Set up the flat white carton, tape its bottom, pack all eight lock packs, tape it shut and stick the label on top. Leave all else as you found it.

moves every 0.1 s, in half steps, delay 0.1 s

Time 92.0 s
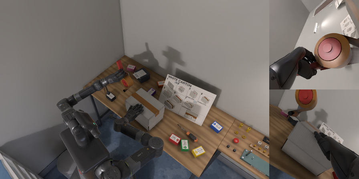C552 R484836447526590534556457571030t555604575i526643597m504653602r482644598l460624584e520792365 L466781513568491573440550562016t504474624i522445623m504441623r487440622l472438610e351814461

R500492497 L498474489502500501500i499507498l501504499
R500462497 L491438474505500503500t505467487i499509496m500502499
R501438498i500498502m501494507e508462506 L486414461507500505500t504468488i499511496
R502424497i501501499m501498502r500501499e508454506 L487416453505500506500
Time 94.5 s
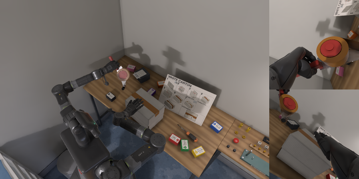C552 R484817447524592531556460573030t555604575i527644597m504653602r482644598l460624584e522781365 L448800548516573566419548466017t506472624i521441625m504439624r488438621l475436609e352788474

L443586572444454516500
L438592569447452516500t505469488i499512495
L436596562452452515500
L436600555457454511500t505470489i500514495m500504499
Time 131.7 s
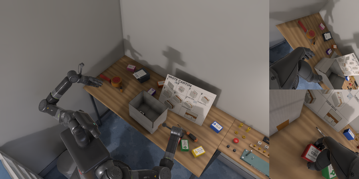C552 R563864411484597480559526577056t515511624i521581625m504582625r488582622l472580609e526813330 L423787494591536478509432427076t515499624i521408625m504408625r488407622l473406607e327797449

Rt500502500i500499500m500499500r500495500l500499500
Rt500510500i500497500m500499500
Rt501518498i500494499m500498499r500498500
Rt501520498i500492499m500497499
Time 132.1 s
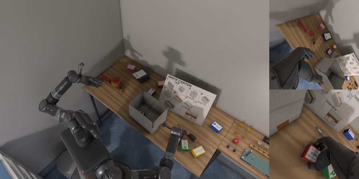C552 R563864411484597480559526577055t515511625i521580625m504580626r487578622l472578609e526813330 L423787494591536478509432427076t515499624i521408625m504408625r488407622l473406607e327797449

Ri500490499m500494499r500497499l500499500
Rt500518498i500489499l500498500
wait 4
R502498497
hold
hold
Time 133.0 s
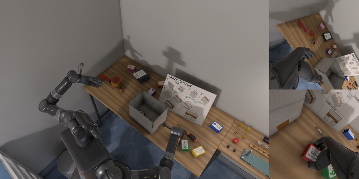C552 R563864411484597480559526577052t516513624i521580625m504580625r487579621l472576609e526813330 L423787494591536478509432427076t515499624i521408625m504408625r488407622l473406607e327797449

hold
R495444504498492499500t499518497
R486386510497482498500
R472342522496466495500e532436513
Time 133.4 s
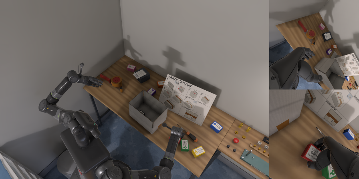C552 R563859411485597479557526578052t516513624i521580625m504580625r487579621l472576609e528810330 L423787494591536478509432427076t515499624i521408625m504408625r488407622l473406607e327797449

R453338528495450494500
R433340538495434494500
R412342548496422492500
R393356556496414495500
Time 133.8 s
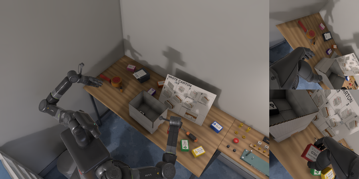C552 R553828417498596473528527592052t515513624i521580625m504580625r487579621l472576609e532797337 L423787494591536478509432427076t515499624i521408625m504408625r488407622l473406607e327797449

R378372568498406496500
R367408582499404502500e477432594
R366442598500404507500e461434610
R381490611496414512500e439450616
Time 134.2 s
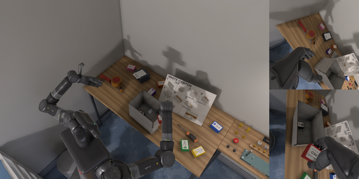C552 R534808429515596475478528594052t515513624i521580625m504580625r487579621l472576609e531787349 L423787494591536478509432427076t515499624i521408625m504408625r488407622l473406607e327797449

R403530615495426514500e422458623
R436538587496448509500e432466592
R470520542499474504500
hold
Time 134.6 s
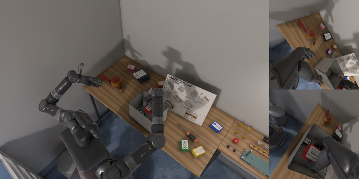C552 R514810450519596480434527570052t515513624i521580625m504580625r487579621l472576609e518778371 L423788494591536478509432427076t515499624i521408625m504408625r488407622l473406607e327797449

hold
hold
hold
hold
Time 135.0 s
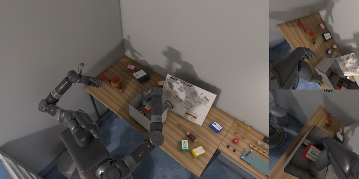C552 R514811451519597482431526568052t515513624i521580625m504580625r487579621l472576609e517778372 L423787494591536478509432427076t515499624i521408625m504408625r488407622l473406607e327796449

R499496502
hold
hold
R501498498
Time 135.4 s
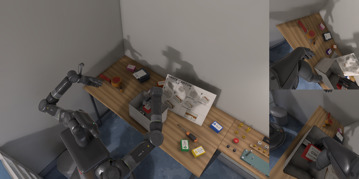C552 R513811451519596481432526568052t515513624i521580625m504580625r487579621l472576609e517777372 L423787494591536478509432427076t515499624i521408625m504408625r488407622l473406607e327796449

hold
hold
R500548497e509510491
R498598496e513528482
R501630491e508548481
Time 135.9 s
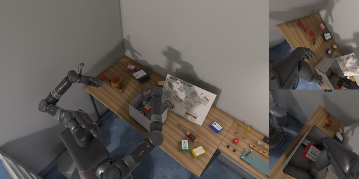C552 R513816451519596481432526568052t515513624i521580625m504580625r487579621l472576609e518779370 L423787494591536478509432427076t515499624i521408625m504408625r488407622l473406607e327797449

R500620490e500556486
R499606487e497556488
R499592484e498550486
R500580483
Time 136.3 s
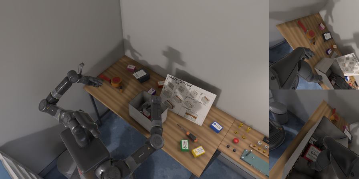C552 R513837450519596481432526568052t515513624i521580625m504580625r487579621l472576609e518787368 L423787494591536478509432427076t515499624i521408625m504408625r488407622l473406607e327796449

R500572483t498517498i499490499r501497500
R500568486
R501566488
R500562493
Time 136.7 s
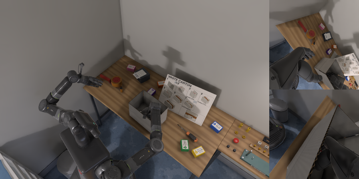C552 R513853447518597481432526568052t514513624i521579625m504580626r488579622l472576609e517797365 L423787494591536478509432427076t515499624i521408625m504408625r488407622l473406607e327796449

R501552496
R500530497t501518498
hold
hold
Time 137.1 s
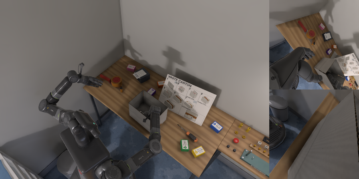C552 R513862446518596481432526568052t514513624i521579625m504580625r488579622l472577609e515801365 L423787494591536478509432427076t515499624i521408625m504408625r488407622l473406607e327796449

hold
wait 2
R502498497
hold
hold
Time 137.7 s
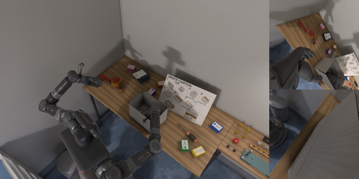C552 R513862446519597482432526568052t515513624i521580625m504580626r488579622l472576609e515801365 L423787494591536478509432427076t515499624i521408625m504408625r488407622l473406607e327796449

hold
Rt500513498i500492499m500496499r500498500
Rt500505500i500497500m500499500r500499500
Rt500499500i500501500m500501500r500501500l500501500
Rt500499500m500501500l500502500
Rt500499500i500502500m500502500r500502500l500503500
Rt500498500i500502500m500503500r500503500l500503500
Rt500495500i500506500m500505500r500507500l500507500
Rm500505500l500510500
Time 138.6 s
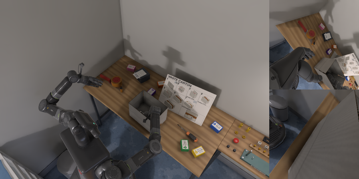C552 R513862446519597482432526568059t515509624i521583626m504583626r488582622l472580609e515801365 L423787494591536478509432427076t515499624i521408625m504408625r488407622l473406607e327796449

hold
Rt500499500
Rr500501500
hold
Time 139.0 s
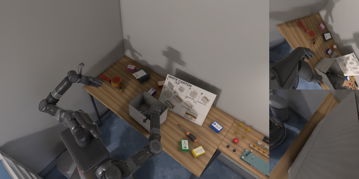C552 R513862446519597482432526568067t514506624i521587626m504588625r488588622l472589609e515801365 L423787494591536478509432427076t515499624i521408625m504408625r488407622l473406607e327796449

Rm500501499
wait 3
R500446500
R499394504t501497500i500503500m500504500r500503500l500503499e523450502
R502352511t501496500i500505500m500505501r500505500l500505498e525426510
R501350508e516424516
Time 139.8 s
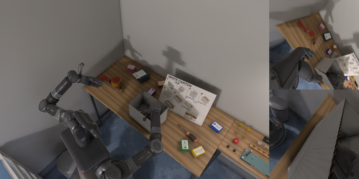C552 R513850447519597482432526568070t515504624i521589626m504590625r488590622l472591609e519793365 L423787494591536478509432427076t515499624i521408625m504408625r488407622l473406607e327797449

R501350496t500498500m500501500e517428504
R500360473502504501500e529438484
R503382431502508501500
R504404387502512504500
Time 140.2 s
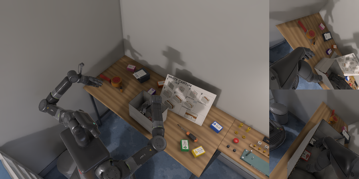C552 R513825447519597482432526569076t515502624i521592626m504592625r488593622l473592608e522783364 L423787494591536478509432427076t515499624i521408625m504408625r488407622l473406607e327796449

R508440348502516504500
R513474327505522503500
R519518319504526505500e546534316
R528550321504528505500e525538297
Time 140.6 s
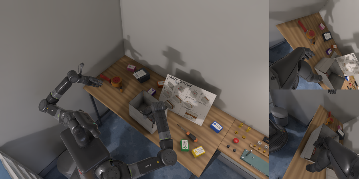C552 R515812417515597484441522577076t515501624i521592626m504592625r488593622l473592608e537785331 L423787494591536478509432427076t515499624i521408625m504408625r488407622l473406607e327796449

R539580329504528505500
R550594334504528505500
R558596337504524505500
R557586344505520503500
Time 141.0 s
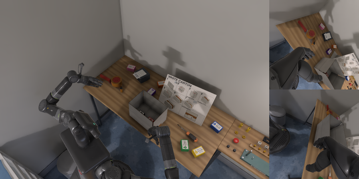C552 R521824388510598485454518587076t515501624i521592626m504592625r488593622l473592608e536790301 L423787494591536478509432427076t515499624i521408625m504408625r488407622l473406607e327797449

R541556391503512502500
R519526450500506500500
R505504493
hold
